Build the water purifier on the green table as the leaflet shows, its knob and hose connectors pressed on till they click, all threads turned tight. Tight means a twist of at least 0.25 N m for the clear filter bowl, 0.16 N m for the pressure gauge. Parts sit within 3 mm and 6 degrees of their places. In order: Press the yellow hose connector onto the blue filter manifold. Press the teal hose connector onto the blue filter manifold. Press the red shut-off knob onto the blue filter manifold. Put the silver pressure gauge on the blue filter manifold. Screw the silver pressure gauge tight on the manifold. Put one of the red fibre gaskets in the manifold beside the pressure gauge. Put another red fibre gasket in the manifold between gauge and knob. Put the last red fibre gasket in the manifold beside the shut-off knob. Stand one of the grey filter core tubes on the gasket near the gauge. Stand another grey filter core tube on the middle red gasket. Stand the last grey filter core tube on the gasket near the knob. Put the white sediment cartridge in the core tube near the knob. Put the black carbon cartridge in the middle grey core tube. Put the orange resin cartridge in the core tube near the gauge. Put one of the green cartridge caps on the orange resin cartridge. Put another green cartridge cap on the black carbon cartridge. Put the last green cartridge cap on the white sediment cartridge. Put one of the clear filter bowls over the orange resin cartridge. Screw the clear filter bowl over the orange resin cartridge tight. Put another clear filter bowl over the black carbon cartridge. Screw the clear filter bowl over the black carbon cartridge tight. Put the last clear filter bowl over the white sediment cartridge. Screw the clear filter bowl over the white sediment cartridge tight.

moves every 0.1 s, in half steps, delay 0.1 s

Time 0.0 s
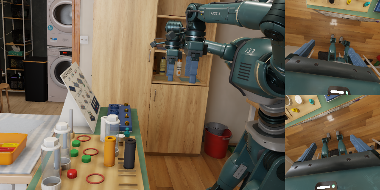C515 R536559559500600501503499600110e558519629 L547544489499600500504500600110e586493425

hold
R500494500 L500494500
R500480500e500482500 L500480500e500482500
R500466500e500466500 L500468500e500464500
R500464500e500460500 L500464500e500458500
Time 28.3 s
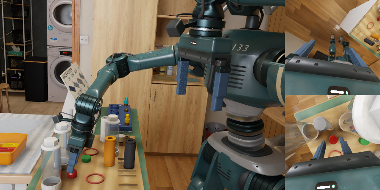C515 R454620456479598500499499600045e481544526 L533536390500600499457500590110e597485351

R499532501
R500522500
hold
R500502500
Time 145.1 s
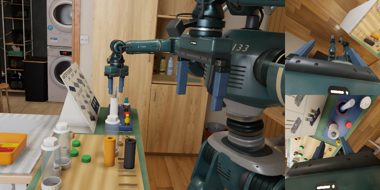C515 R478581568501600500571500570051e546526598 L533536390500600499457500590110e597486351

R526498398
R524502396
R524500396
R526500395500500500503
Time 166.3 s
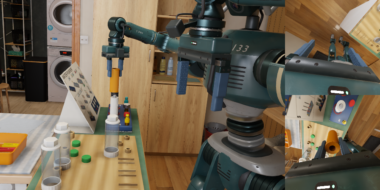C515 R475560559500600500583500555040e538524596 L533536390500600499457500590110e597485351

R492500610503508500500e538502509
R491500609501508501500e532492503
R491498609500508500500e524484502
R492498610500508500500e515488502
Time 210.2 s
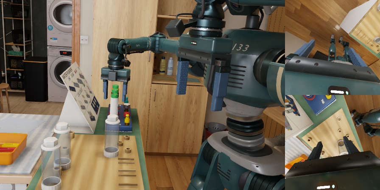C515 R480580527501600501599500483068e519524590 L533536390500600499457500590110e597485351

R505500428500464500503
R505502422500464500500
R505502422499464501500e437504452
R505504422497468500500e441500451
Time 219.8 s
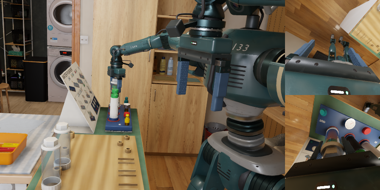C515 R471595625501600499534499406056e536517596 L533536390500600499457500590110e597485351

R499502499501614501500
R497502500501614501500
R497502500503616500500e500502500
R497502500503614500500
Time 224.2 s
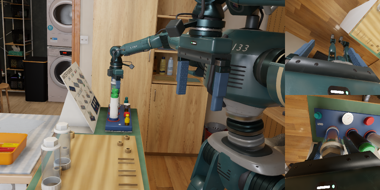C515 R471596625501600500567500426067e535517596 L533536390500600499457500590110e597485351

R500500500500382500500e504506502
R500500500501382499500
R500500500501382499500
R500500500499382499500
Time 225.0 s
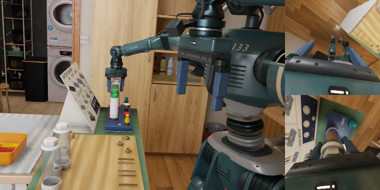C515 R471596626501600500567499575059e536519596 L533536390500600499457500590110e597485351

hold
R499500499500496500500
hold
R499500499500500500497
R499500499500500500497
R499500499500500500497
R499500499500500500497
R499500499500500500497
R499500499500500500497
R499500499500500500497
R499500499500500500497
R499500499500500500497
R499500499500508500497
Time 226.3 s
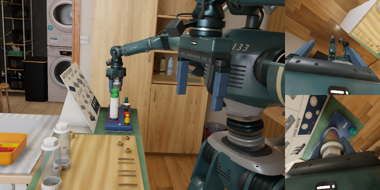C515 R471596626501600500563499578056e536519596 L533536390500600499457500590110e597485351

R499500499500548500497
R499500499500592500497
R499502499500614500500e501502499
R499502499500618500500
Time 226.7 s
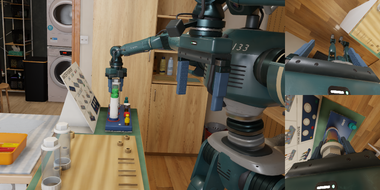C515 R471596626501600500594499533056e536519596 L533536390500600499457500590110e597485351

R499502499500620500500
R499502499501620501500
R499502499501618501500
R499502499500618503500
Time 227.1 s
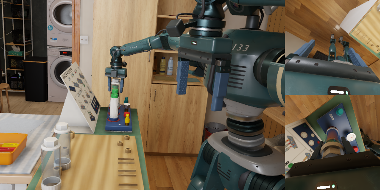C515 R471596626501600500591499458056e535518596 L533536390500600499457500590110e597485351

R499502499500618503500e501500501
R499502499501618501500
R499500499501620501497
R497500500501618501500
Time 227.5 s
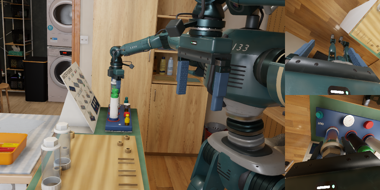C515 R472596625502600500516500401056e535517595 L533536390500600499457501590110e597485351

R497500500501618501500
R497500500503618503500e501500501
R497500500503618503500
R497500500501620501500
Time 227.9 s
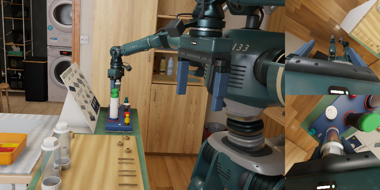C515 R471596625501600499444500417056e535517595 L533536390500600499457500590110e597485351

R497500500501618501500
R497500500503618500500
R499500501503618500500e501496499
R499500501501620501500
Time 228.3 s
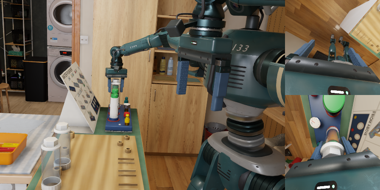C515 R471596625501600500400501501056e534515595 L533536390500600499457500590110e597485351

R500500500501618501500
R500500500501620501500
R499500499500618500500e500502500
R499500499501618501500
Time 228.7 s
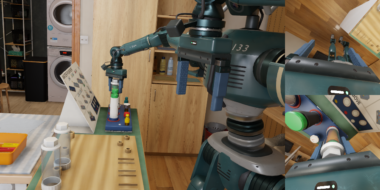C515 R471596625501600500428501570056e534515595 L533536390500600499457501590110e597485351

R500500500501618501500
R500500500501610501511
R500500500501570501500
R500500500501528501500
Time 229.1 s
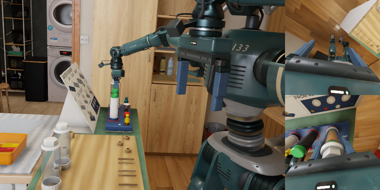C515 R471597625501600500500500600062e533514595 L533536390500600499457500590110e597485351

hold
hold
hold
R500500500500450500500
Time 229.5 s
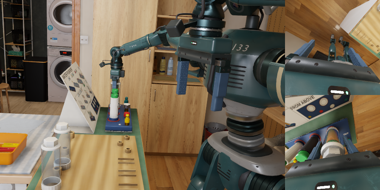C515 R471596625500600500502500600067e533513595 L533536390500600499457500590110e597485351

R500500500499402499500
R500500500500384497500
R500500500501382499500e503508503
R499500499500382500500
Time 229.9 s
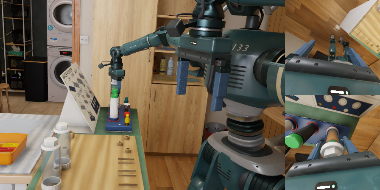C515 R471596625501600500434500575067e534514595 L533536390500600499457500590110e597485351

R500500500500382500500
R500500500500382500500
R500500500500382500500
R500500500500382500500e506508503
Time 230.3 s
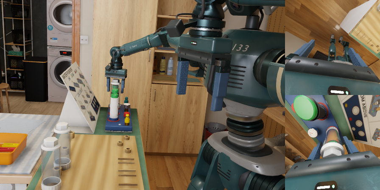C515 R471596625501600500400501498067e534515595 L533536390500600499457500590110e597485351

R500500500501382499500
R500500500501382499500
R500500500500382497500
R501500501499382499500
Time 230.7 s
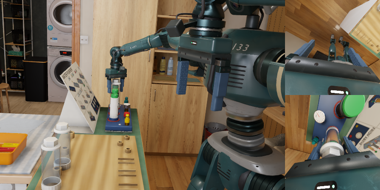C515 R471596625501600501437501422067e535516595 L533536390500600499457500590110e597485351

R499500501500382500500e503510503
R500500500500380500500
R500500500500380500500
R501500501499382499500
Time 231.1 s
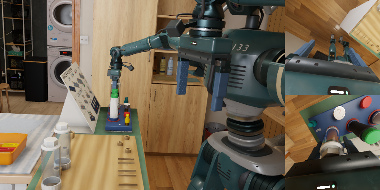C515 R471597625501600500530500405067e535517596 L533536390500600499457500590110e597485351

R500500500499382499500
R499500499500382500500
R499500499500380500500e504508502
R500500500501382499500
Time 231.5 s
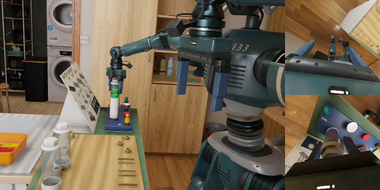C515 R471596625501600500587499451067e536518596 L533536390500600499457500590110e597485351

R500500500500382500500
R501500501500382500500
R501500501500382500500
R500500500500380497500e503508500
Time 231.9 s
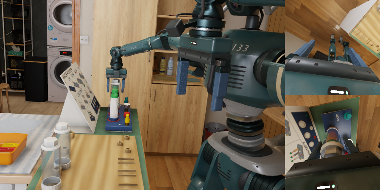C515 R471596625500600500589499546067e536518596 L533536390500600499457500590110e597485351

R500500500500390497486
R499500499500430500500
hold
R499500499
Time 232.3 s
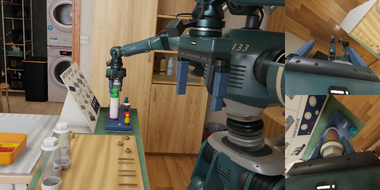C515 R471597625501600500563499578056e536519596 L533536390500600499457500590110e597485351

hold
hold
R499500499500548500500
R499500499500596500500
R499500499500618500500
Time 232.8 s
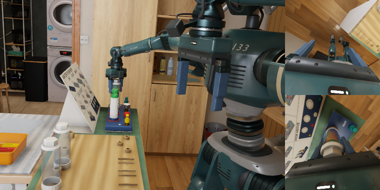C515 R471597625501600500585499552056e536519596 L533536390500600499457500590110e597485351

R499500499500618500500e501500499
R499500499500618500500
R499500499501618501500
R499500499501618501500
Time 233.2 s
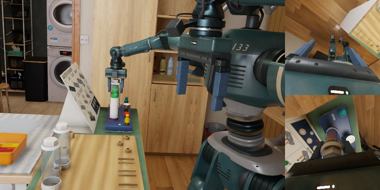C515 R471597625501600501595499469056e535518596 L533536390500600499457500590110e597485351

R499500499500618503500
R499500499500620503500e499500501
R499500499501618501500
R499500499501618501500
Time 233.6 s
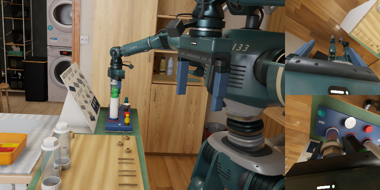C515 R471597625502600500527500404056e535518595 L533536390500600499457500590110e597485351

R499500499501618501500
R499500499501618501500
R499500499501618501500e501502501
R499500499501618501500
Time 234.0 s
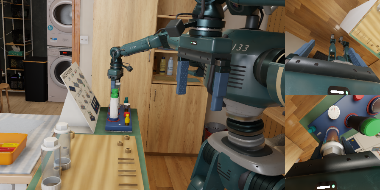C515 R471597625501600499444500417056e534517595 L533536390500600499457500590110e597485351

R499500499503620503500
R499500499503618500500
R499500499503618500500
R499500499501618501500
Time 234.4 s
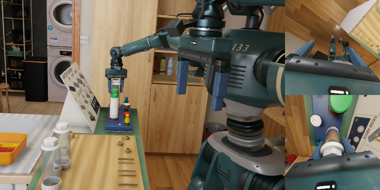C515 R471597625501600500402501479056e534516595 L533536390500600499457500590110e597485351

R499500499501620501500e499500501
R499500499500620500500
R499500499500618500500
R499500499501618501500
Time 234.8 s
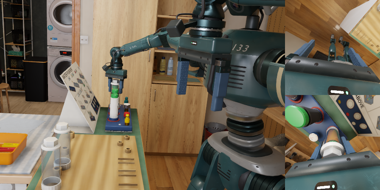C515 R471597625501600500428501569056e534515595 L533536390500600499457500590110e597485351

R499500499501618501500
R499500499501620501500e500498500
R499500499501610501511
R499500499501570501500
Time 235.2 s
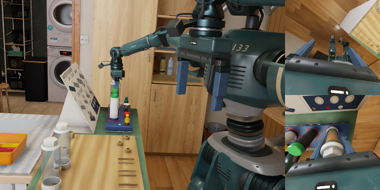C515 R471597625501600500494500600059e533514595 L533536390500600499457500590110e597485351

hold
hold
R500500503500500500500
hold
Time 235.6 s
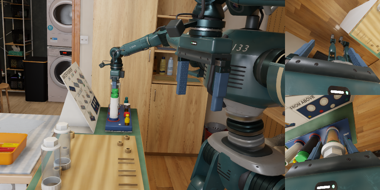C515 R471597625501600500505500600067e533514594 L533536390500600499457500590110e597485351

R500500500
hold
hold
R500500500500456500500
R500500500500410500500
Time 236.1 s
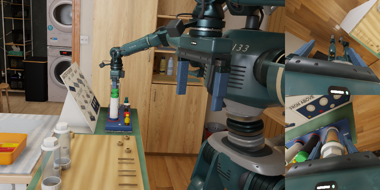C515 R471597625501600500494500600067e533514595 L533536390500600499457500590110e597485351

R500500500500390500500
R500500500500390500500
R501500501501390499500e506508503
R501500501501390499500
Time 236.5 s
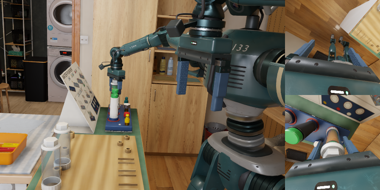C515 R471597625501600500423500564067e534515595 L533536390500600499457500590110e597485351

R499500499500390500500
R500500500499390499500
R500500500500390500500
R500500500500390500500
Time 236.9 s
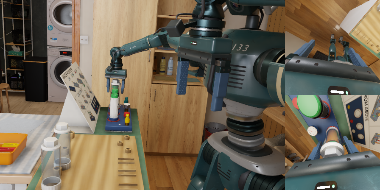C515 R471597625501600500401501489067e534516595 L533536390500600499457500590110e597485351

R500500500501390499500e507508502
R500500500501390499500
R500500500499390499500
R500500500499390499500
